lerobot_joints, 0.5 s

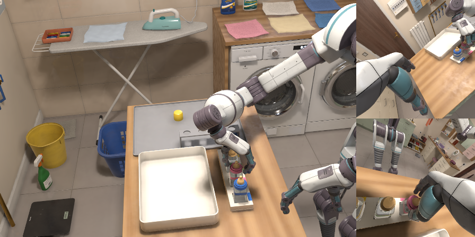R joints 53 26 -39 93 86 -109 -81, 590 -90 127, 2 0 -100, -69 73 -1, 58, tips 21 19 153, 30 97 155, 6 97 154. L joints 58 72 -34 117 80 -73 8, 600 354 352, 1 1 -100, -87 50 0, 119, tips 21 14 152, 30 -130 154, 6 -130 154. Torso joints 555. Base. Camera 1194 942 1268, -27 -75 -60, -92 38 -6
{"right_j1.pos": 53.2, "right_j2.pos": 26.4, "right_j3.pos": -39.4, "right_j4.pos": 92.6, "right_j5.pos": 85.7, "right_j6.pos": -108.7, "right_j7.pos": -81.3, "right_grip.pos": 49, "right_thumb_x.pos": 21.0, "right_thumb_y.pos": 19.0, "right_thumb_z.pos": 153.3, "right_index_x.pos": 30.1, "right_index_y.pos": 97.0, "right_index_z.pos": 154.8, "right_middle_x.pos": 6.1, "right_middle_y.pos": 97.5, "right_middle_z.pos": 154.3, "left_j1.pos": 58.2, "left_j2.pos": 71.9, "left_j3.pos": -33.7, "left_j4.pos": 117.2, "left_j5.pos": 80.4, "left_j6.pos": -72.8, "left_j7.pos": 8.5, "left_grip.pos": 100, "left_thumb_x.pos": 21.4, "left_thumb_y.pos": 13.5, "left_thumb_z.pos": 151.9, "left_index_x.pos": 29.9, "left_index_y.pos": -129.6, "left_index_z.pos": 153.6, "left_middle_x.pos": 5.8, "left_middle_y.pos": -130.1, "left_middle_z.pos": 154.5, "t1.pos": 555.3, "forward.pos": 0.0, "left.pos": 0.0, "turn_left.pos": 0.0}

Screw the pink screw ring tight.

{"right_j1.pos": 57.4, "right_j2.pos": 26.0, "right_j3.pos": -45.5, "right_j4.pos": 88.9, "right_j5.pos": 88.8, "right_j6.pos": -112.3, "right_j7.pos": -90.4, "right_grip.pos": 24, "right_thumb_x.pos": 21.3, "right_thumb_y.pos": 28.0, "right_thumb_z.pos": 153.5, "right_index_x.pos": 30.1, "right_index_y.pos": 88.7, "right_index_z.pos": 154.4, "right_middle_x.pos": 6.2, "right_middle_y.pos": 84.6, "right_middle_z.pos": 154.3, "left_j1.pos": 58.0, "left_j2.pos": 72.0, "left_j3.pos": -33.7, "left_j4.pos": 117.1, "left_j5.pos": 80.5, "left_j6.pos": -72.6, "left_j7.pos": 8.3, "left_grip.pos": 100, "left_thumb_x.pos": 21.4, "left_thumb_y.pos": 13.5, "left_thumb_z.pos": 151.9, "left_index_x.pos": 29.9, "left_index_y.pos": -129.6, "left_index_z.pos": 153.6, "left_middle_x.pos": 5.8, "left_middle_y.pos": -130.1, "left_middle_z.pos": 154.5, "t1.pos": 555.8, "forward.pos": 0.0, "left.pos": 0.1, "turn_left.pos": 0.0}
